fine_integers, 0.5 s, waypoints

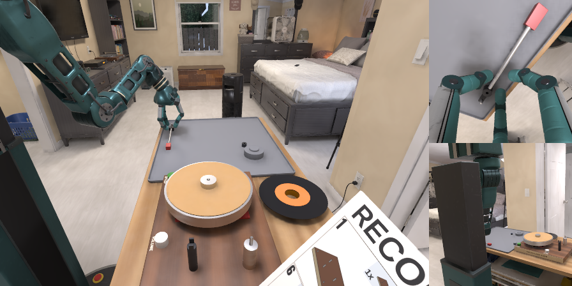R 317 367 58, 0 0 -100, -100 -2 0, 28, tips 0 -22 153, 19 11 153, -19 11 152. Base. Camera 445 -495 423, 6 88 -47, 100 -7 -1
31692,36702,5780,22471,-21929,11,2820,0,-2231,15274,1944,1123,15279,-1944,1122,15228,0,0,0

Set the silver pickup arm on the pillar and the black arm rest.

31157,36707,2011,22511,-21996,-10,2792,0,-2242,15273,1871,1066,15247,-1979,1092,15224,8,0,-2
